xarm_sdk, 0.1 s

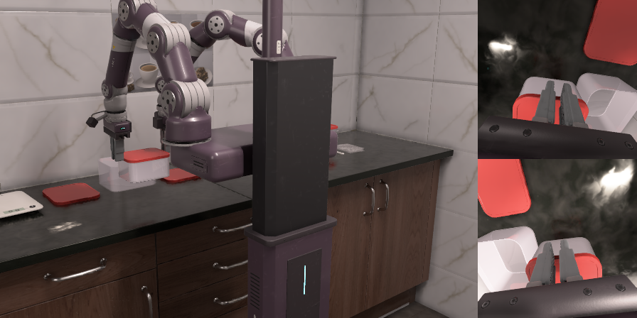R 443 42 1004, 10 -1 -100, -100 -1 -10, 13. L 443 222 1003, 10 -3 -99, 99 1 10, 13. Base. Camera -1079 869 1411, 78 -58 -25, -60 -80 0
right.set_servo_cartesian([442.9, 42.0, 1004.4, -174.4, -0.9, -89.7])
right.set_gripper_position(118)
left.set_servo_cartesian([443.1, 222.4, 1003.4, 174.0, 1.7, 90.3])
left.set_gripper_position(117)
base.move(0.0, 0.0, 0.0)

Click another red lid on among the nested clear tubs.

right.set_servo_cartesian([462.0, 28.3, 1043.6, -174.5, 0.8, -89.1])
right.set_gripper_position(115)
left.set_servo_cartesian([460.6, 193.9, 1040.5, 174.3, 3.3, 90.3])
left.set_gripper_position(116)
base.move(0.0, 0.2, 0.0)
